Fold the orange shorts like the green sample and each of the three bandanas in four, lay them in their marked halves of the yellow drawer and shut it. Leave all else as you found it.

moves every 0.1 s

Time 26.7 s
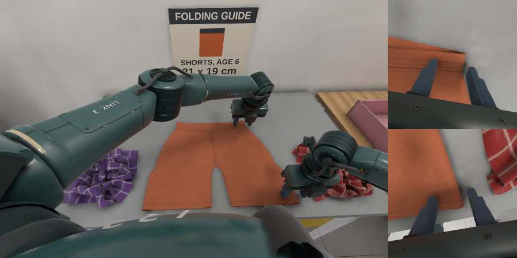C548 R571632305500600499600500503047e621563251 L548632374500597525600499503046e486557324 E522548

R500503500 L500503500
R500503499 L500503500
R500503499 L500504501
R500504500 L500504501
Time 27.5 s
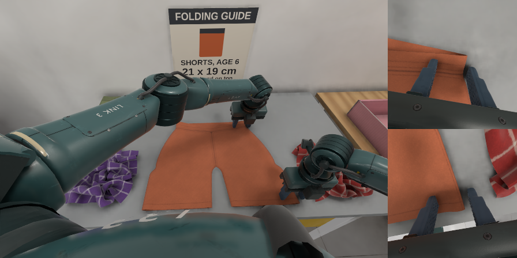C548 R571635305500600500600500503046e621564251 L548635375500597525600499503046e487559323 E522548

R500504500 L500504501
hold
L500504501
hold
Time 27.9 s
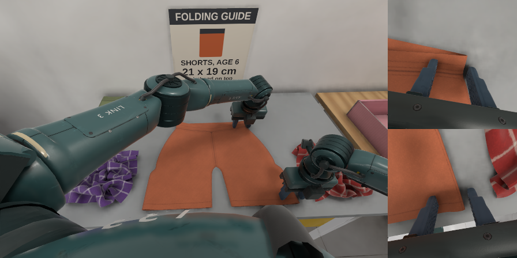C548 R571635305500600500600500503046e621564251 L548635375500597525600500503046e488559323 E522548

hold
R500504500500500500494 L500504501500500500494
R500503500 L500503501
R501503500500500499494 L500503501500500499494
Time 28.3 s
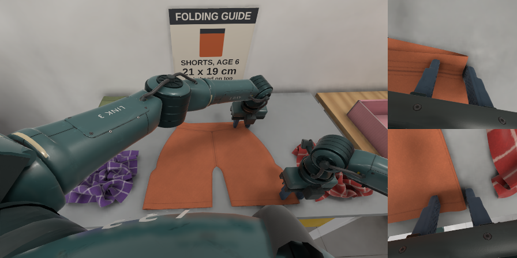C548 R571635305499600500600501503038e621564250 L548635375499597525600500503036e489559322 E522548

R502503500500501499494
R502503500500501499494 L500503501500500500494
R502503500499500499494
R502503499499500499494 L501503500500500500494
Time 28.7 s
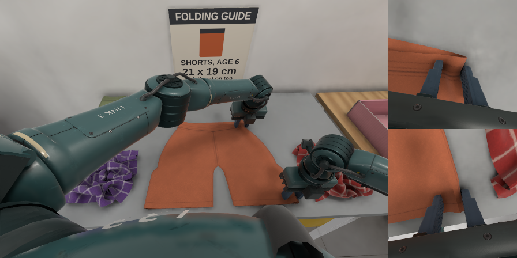C548 R571635305499600500600501503027e621564251 L548635375499597525600500503026e489559322 E522548

R502503499500500499494
R501503499500500499494 L500503500500500499494
R501503499499500500494
R501503499499500500494 L500504501500500500494
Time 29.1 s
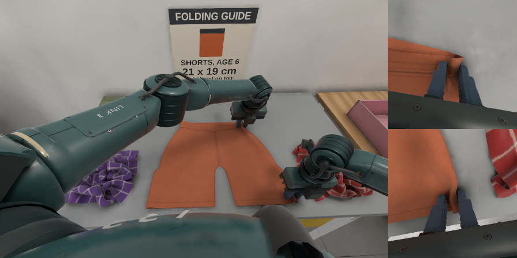C548 R571635305499600500600501503016e621564251 L548635375500597525600500503015e488559323 E522548

R501503499500500499494
R501503499500500499494 L500503500500500500495
R501503500499500500496
R502503500499500500496 L499503501499500500497
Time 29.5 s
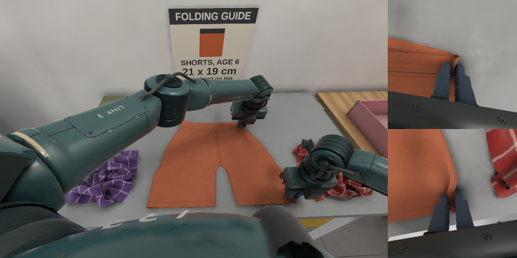C548 R571635305499600500600501503009e621564251 L549635375500597525600500503006e488559323 E522548

hold
L499503501500500500497
R501503499
R501503499500500499497 L499504501
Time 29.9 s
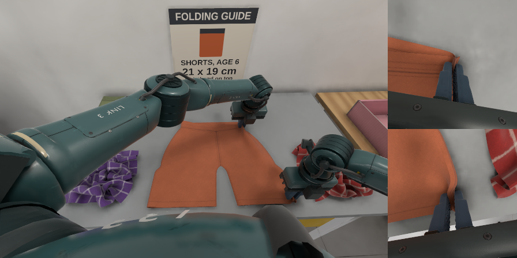C548 R571635305499600500600501503008e621564251 L549635375500597524600499503004e488559323 E522548

L499503501500500500504
R501503499499500500497
R501503499499500500500
hold
hold
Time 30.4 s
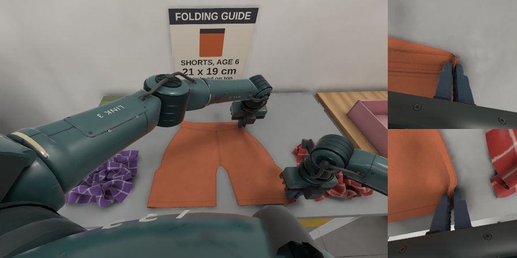C548 R571635305500600500600500503007e621564251 L549635375500597524600499503005e488559323 E522548

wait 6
R500500500 L499501501
R498496499 L498498500
R495489500 L496494500
R493483500500500499497 L494490501
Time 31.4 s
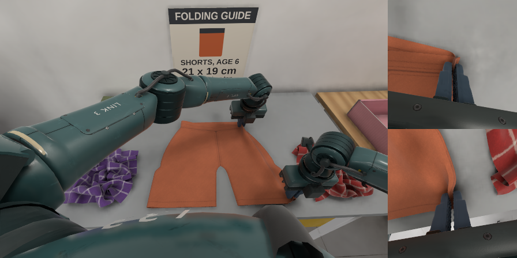C548 R570631305500600500600500503006e621564251 L547633375500597524600499503005e486558324 E522548

R491481500 L494488501500500501500
R490481499 L494488500
R490481500 L493488500
R488481500 L493488500
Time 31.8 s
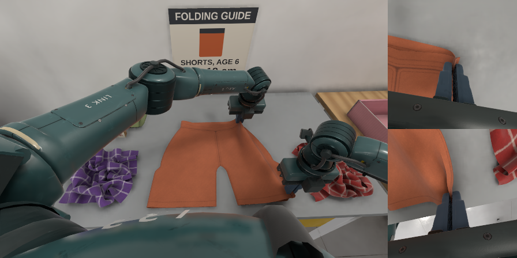C548 R566624305501600500600499503003e620561253 L545629375499597524600500503005e481555327 E522548

R487483500 L493490500
R487484499500500499500 L493490500501500499500
R486484499 L492491500501501498500
R485484500500500499500 L491491500501501498500
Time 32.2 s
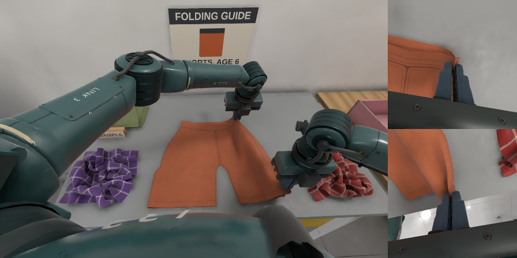C548 R560616305501600500600499503003e618559257 L541624375501597526600498502005e475552330 E522548

R484484500500500498500 L492491500501500498500
R484485500 L492491500502500498500
R483484500500500499500 L491491500502500498500
R481484499500500499500 L490492500502500498500
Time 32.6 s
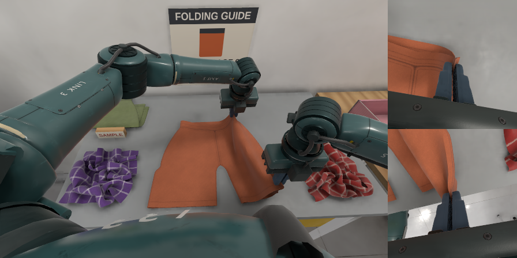C548 R553609304504600500600496503003e615556263 L538620375504596528600495503005e468550333 E522548

R481485499500500498500 L490492500501500498500
R480486500 L489492499501501498500
R480486500500500499500 L489492499501501498500
R480487499500500498500 L489493499502500497500
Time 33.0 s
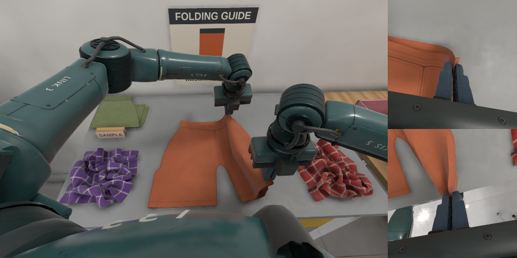C548 R544603304506600500600494503003e609554270 L533617374507595530600492502005e460548334 E522548

R479488499 L490493500502500497500
R479489500500500499500e484487516 L490494500
R479490500500500499500e484482516 L489494500501500498500
R479491500500500498500e483487515 L489495499502500498500
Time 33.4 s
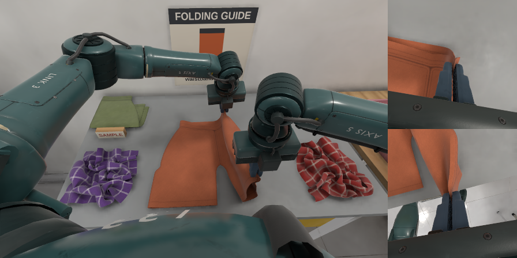C548 R536599304508600500600492503003e602549277 L528614374511594532599488501005e453546335 E522548

R479493499e481490514 L489496500502501498500
R479494499500500499500e481489513 L489498500501501498500
R480497499500500499500e482485512 L490499500501500497500
R480498500500500498500e480487512 L490499499501500497500
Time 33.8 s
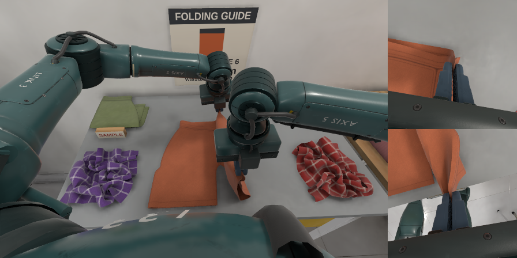C548 R527597303511599500599489503003e594544282 L524613374514593534599485501005e446546335 E522548

R480500500500500498500 L489500500501501496500
R479502500500500498500 L489501500501501495500
R479504499501500498500 L490502500500501494500
R479505499501500498500 L490501500500501494500
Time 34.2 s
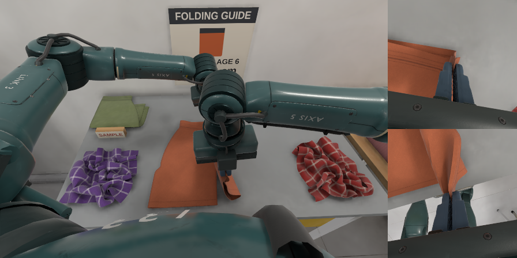C548 R518598303514599500599486503003e585542287 L520613374521591534597477499004e438546334 E522548

R479506500500500498500 L489502500500501495500
R479507500 L489503500501501495500
R480509499500500498500 L490504500501501495500
R482509499 L491503499500501495500
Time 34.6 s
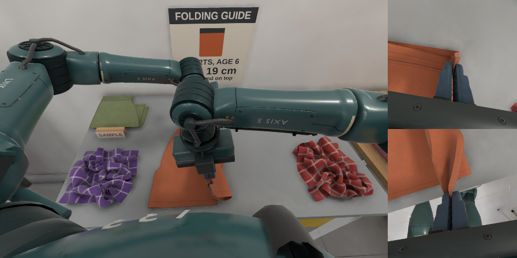C548 R509601303517599500599483503003e575544290 L515615374529589535595470497004e430548332 E522548

R485507499500499499500 L493503499500501496500
R490505500500500499500 L495502500
R495503500 L498502500500500499500
hold
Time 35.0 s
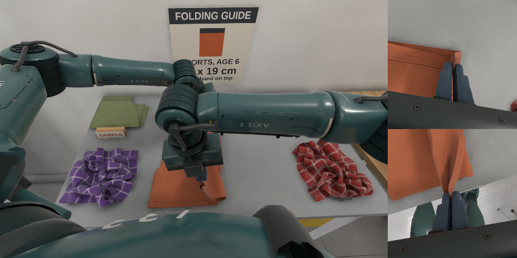C548 R506603303518598500598482503003e570545291 L514616374532588534594467497004e427548331 E522548

L500500500
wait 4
R502500500 L503500500 B499500502
R505500500 L507500500500501500500 B499501504
R507500500500501500500 L511500499500502500500 B499503506
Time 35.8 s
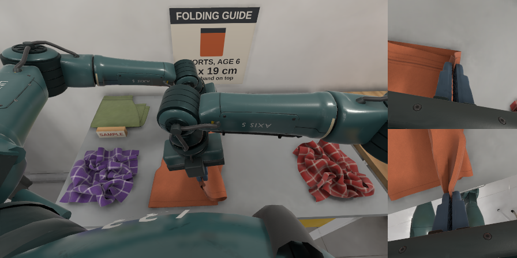C548 R507603303518598500598482503003e571545291 L515615374532588534595468497004e428549331 E522548

R510500500500502500500 L514500499500502499500 B498504509
R512500499500503500500 L518500499500502499500 B497505512
R515500498500503500500 L522500498500503500500 B497506514
R517500498500503499500 L526500497500504500500 B497507516
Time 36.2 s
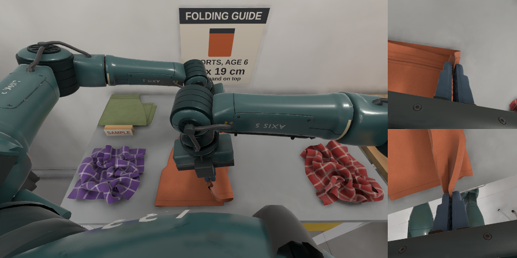C548 R512603303517598500598483499003e576545290 L522615373533588533594467493004e434549333 E522548

R519500499500504499500 L528500497500504500500 B497508518
R521500498500504500500 L531499497500504500500 B496509520
R522499497500504500500 L533499496501504500500 B495510521
R523500497500505500500 L534500495501505499500 B495510522
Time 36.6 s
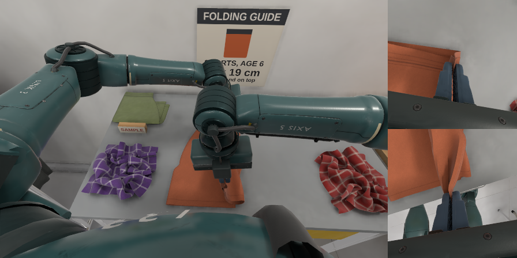C548 R520603302518598499598482493003e584544287 L535615372535589531594468488004e445550334 E522548

R524500496499505500500 L535500493500505499500 B495510523
R524500496499505500500 L536500493500505500500 B496510524
R525500495500505499500 L537500492500505500500 B495510524
R524500495500505499500 L536500492500505500500 B495510524
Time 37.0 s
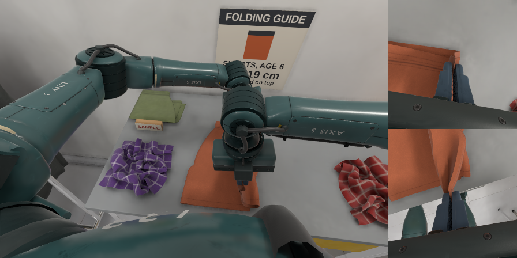C548 R531603300518598497597482486003e594544283 L551616368537588528592467481004e458552334 E522548

R523500494500505500500 L534500491500504500500 B495510523
R523499494500505500500 L533499491500504500500 B496510522
R522500495500504500500 L531500492500504499500 B496509521
R520500495499504500500 L529500491500504499500 B496508520
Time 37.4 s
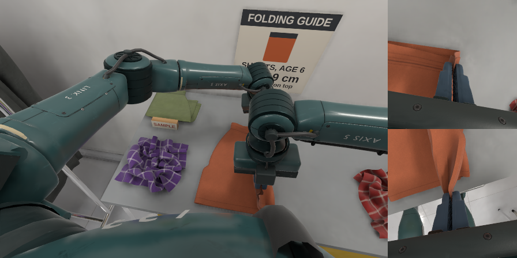C548 R540603298517598496596482479003e602544277 L565615365539588526591467475004e472553331 E522548

R518500494499504500500 L526500491501504500500 B496508518
R516500494500503500500 L524500492501504500500 B497507515
R513500496500502500500 L520500494500503500500 B497506513
R511500497500502500500 L516500495500502500500 B498505512
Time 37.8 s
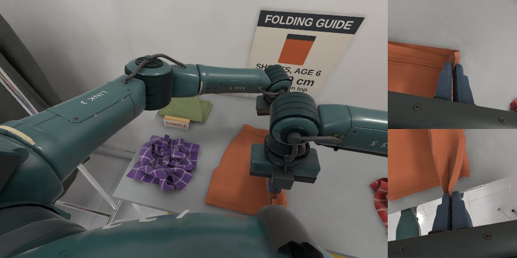C548 R547603296517598495595482475003e608543272 L575616361540588524590467470004e481553327 E522548

R509500497500502499500 L512500495 B498504509
R506500498 L508500497500501499500 B499503506
R503500499500501500500 L505500498500501500500 B499501503
hold
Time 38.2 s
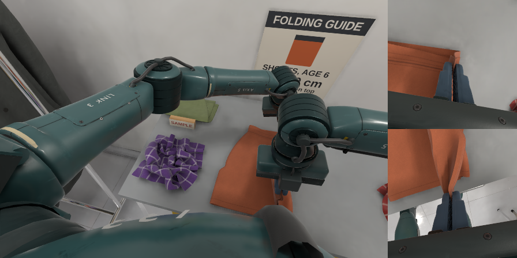C548 R550603295517598495595482473003e610543270 L579616360541588523589467468004e485554326 E522548

hold
hold
R500500500
hold
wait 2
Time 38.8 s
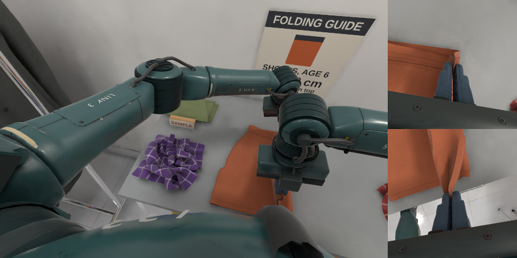C548 R550603295517598495595482473003e610543270 L579615360541588523589467468004e485553326 E522548

R497502501500500499500 L498501501
R494504502499500498500 L495502502499500499500
R489508504499500496500 L492504503498500498500
R486510505499500495500 L490505504497501498500
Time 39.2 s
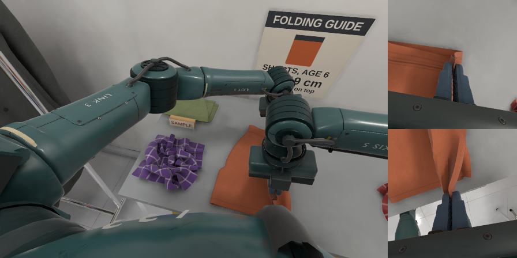C548 R547605296521598494594478473003e607544273 L576617361542588522589465469004e483554327 E522548

R484512505499499495500 L489506504497501498500
R484512505499499495500 L488507504497501497500
R483513506499500495500 L488508504497501497500
R483514506499500494500e474499516 L488507504497500497500
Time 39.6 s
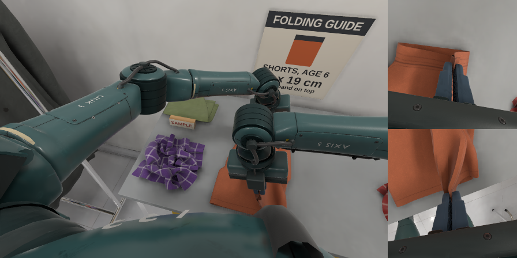C548 R540611298528596492592470474003e597547281 L571620362545587517587461469004e477557328 E522548

R484514506499499494500e472493516 L489507504497500498500
R484513506499499495500e471498514 L489507503497501498500
R484514505498500495500 L489508504497501497500
R484515504498500495500 L490508504498500497500
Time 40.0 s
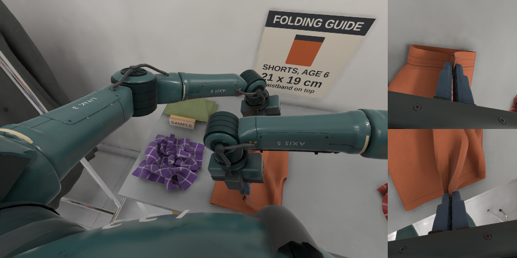C548 R534616300535593490590463475003e585547287 L567622364548587513585457470004e472559329 E522548

R484515504499500495500 L491508503499500497500
R485515505499500495500 L492508503499501497500
R485515505499500495500 L491508503499501497500
R485516504499499496500 L491508503499500497500
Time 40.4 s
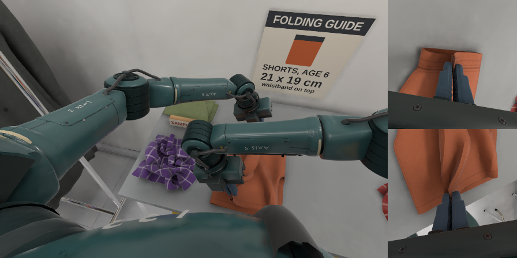C548 R526623302543589488586455476003e573551289 L563626365552584511583452471004e467562330 E522548

R486515504499499496500 L492508502499500498500
R488514503499500496500 L494507502499500498500
R491511503500500497500 L495506502499500498500
R494508502500500498500 L497504501
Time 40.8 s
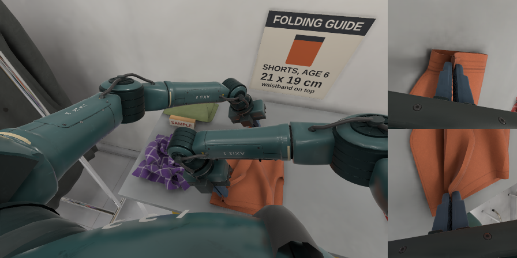C548 R522629304548587487584450477003e564555290 L560629366555583510582450471004e464565329 E522548

R496504501 L499502501
R499501500
hold
hold
R499502500500500502519 L499501500500500502518
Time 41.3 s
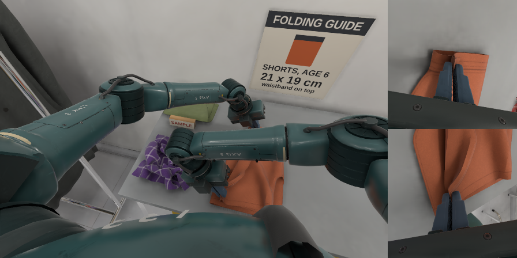C548 R521630304548587487584450477003e562556290 L560630366555583510582450471004e464565329 E522548

R498504500501500505500 L498503500501500505500
R496504501502500508500 L497503500502500508500
R494503502503500510500 L494503501502499510500
R490502503503500511500 L491502502502499509500
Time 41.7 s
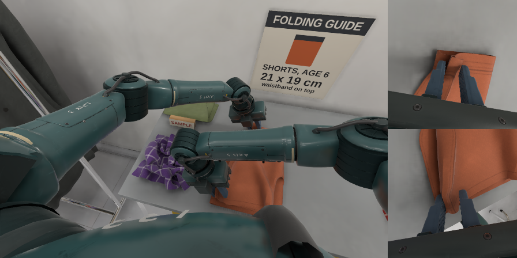C548 R519631304539592489588460476022e566556290 L559631366546588512586459471022e467563330 E522548

R487501503503500511500 L488501503503499507500
R485500504502500510500 L485500504503499506500
R486500504503500510500 L484500504502499506500
R488500503503500510500 L486500504502499506500
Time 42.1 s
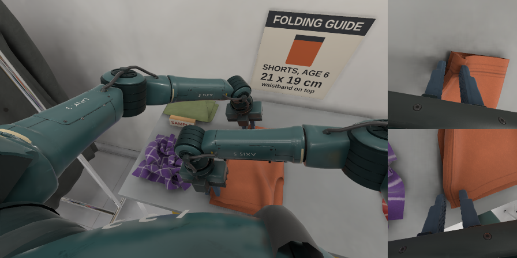C548 R514631306524597493593475475022e570557289 L553631368537591516590469471022e466560331 E522548

R491499503503500510500 L488500503503499505500
R493497503502500508500 L489498502502499504500
R495494503502500507500 L490495502501499503500
R496490503502500507500 L491491502501500503500
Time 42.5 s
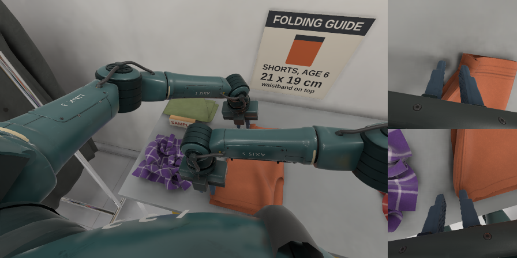C548 R510630307512599497596488474022e574557288 L548630369531593520592475471022e463558332 E522548

R497487503502499506500 L491489501501500503500
R498486503501500506500 L492487500501500502500
R498486503501500506500 L493488500501499502500
R500488503501500504500 L495489500
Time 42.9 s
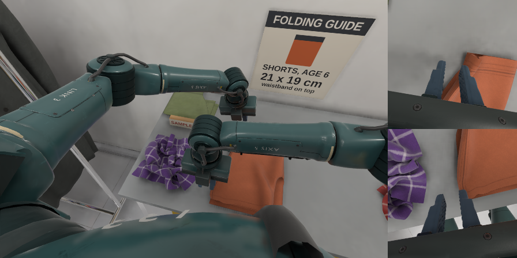C548 R509624308503600499596497474022e579555287 L545625369528594521593479471022e460555333 E522548

R500491501501500503500 L498493499500500501500
L499496500
R500499500
hold
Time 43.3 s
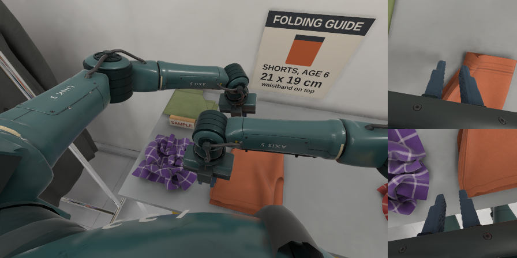C548 R509622309500600500596500474022e580554287 L544623369527594522594480471022e460554333 E522548

hold
R502499499500500500534 L499498499499498500534
R506497499 L497496497499495500500
R510495498 L495493496497491500500
R512494496 L493492495496488500500
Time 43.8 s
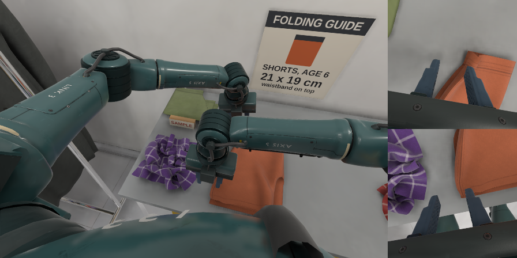C548 R512620308500600500596500474044e583553286 L543621368525594521595479479044e459553334 E522548

R514493495 L493490494495486499500
R516492495 L492490493495485499500
R517492495 L492490493495485500500
R517493495 L493490493495485500500
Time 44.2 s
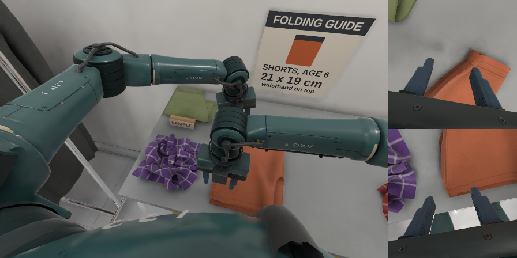C548 R518617306500600500596500474056e589551284 L539617366522596520597478501056e456550334 E522548

R517494495 L494491493495485499500
R518494494 L494492493495485499500
R518494494 L494492494495485499500
R518495494 L495492494495485500500
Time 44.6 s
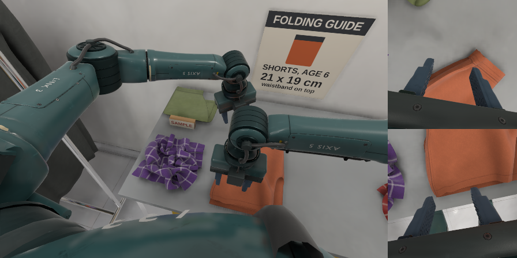C548 R525615304500600500596500474056e596549280 L537614363519597518595477521056e454549335 E522548

R519496494 L496493494495485500500
R519496494 L497494493495485499500
R520496493 L497494494495485500500
R520497493 L498495494495485501500
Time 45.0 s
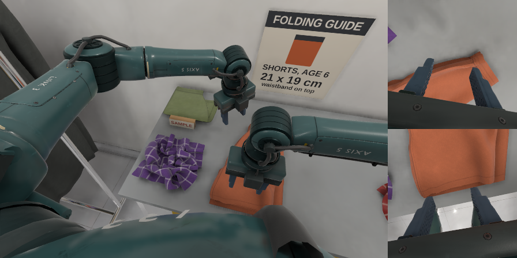C548 R534613301500600500596500474056e604547276 L535610360515598515586479546056e454548335 E522548

R520498494 L499495494495484501500
R521498494 L498496494496484501500
R521497493 L498496495496485502500
R522497492 L499496494496485502500
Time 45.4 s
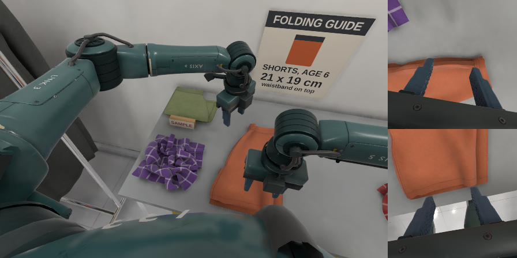C548 R543612298500600500597500474056e611546269 L534608358510599511573485566056e455547335 E522548

R522498492 L499495495496485502500
R522499492 L499496494496485502500
R523499492 L499496495496484502500
R524498491 L499497495496484502500
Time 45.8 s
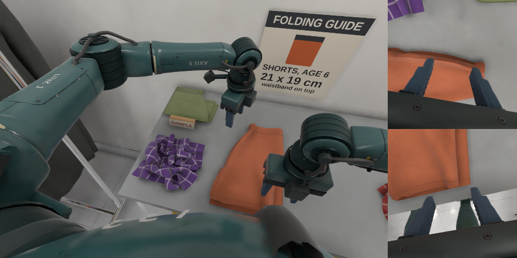C548 R552611295500600500597500474056e619545261 L534607355505600508556491582056e458546335 E522548

R524498491 L499497496496485502500
R524499491 L499498496497485502500
R523499492 L499498496497486502500
R521499493 L499498496497487501500
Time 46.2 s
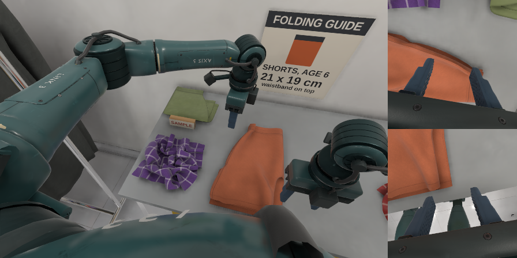C548 R562610291500600500597500474056e625544251 L534606354501600503537496593056e459546335 E522548

R517500494 L499499497497490501500
R512500496499500500500 L499500498498493501500
R506500498 L500500499499496501500
R502500500500500500500
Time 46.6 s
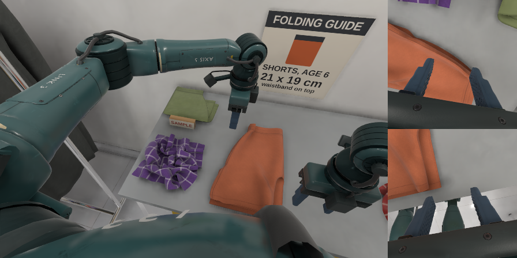C548 R568610289500600500597500474056e628543246 L533605353499600500526500597056e460546334 E522548

hold
hold
R495501501
R490503503
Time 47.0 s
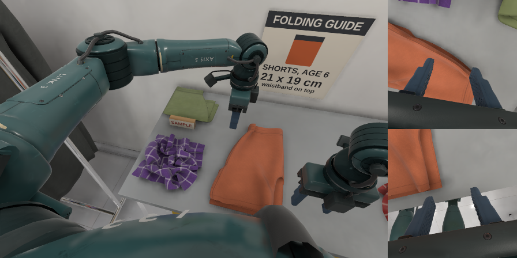C548 R566611290500600500597500474056e627543246 L533605353499600500526500597056e460546334 E522548

R485506505
R482508507
R480510507
R480512507
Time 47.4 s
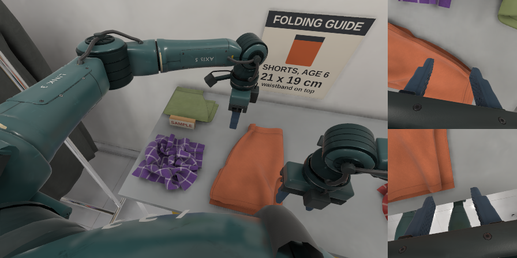C548 R559614292500600500597500474056e623546254 L533605353499600500526500597056e460546334 E522548

R481514506
R483515505
R487516505
R490516504
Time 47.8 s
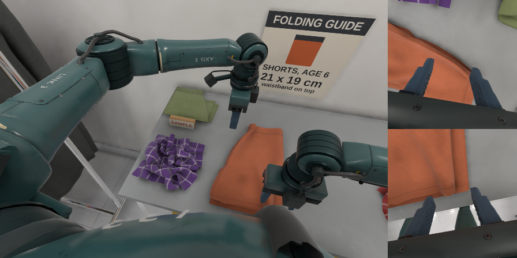C548 R552621295500600500596500474056e618550261 L533605353499600500526500597056e460546334 E522548

R492518502
R493519501
R495520501
R496519501
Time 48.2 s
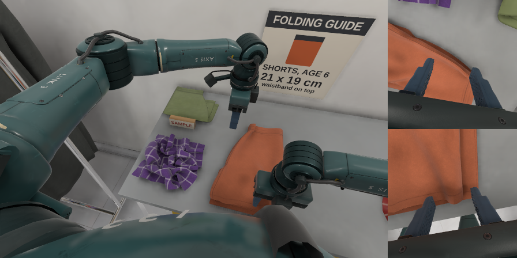C548 R550628295500600500597500474056e615555263 L533605353499600500526500597056e460546334 E522548

R498516501
R499512501
R500506500
hold
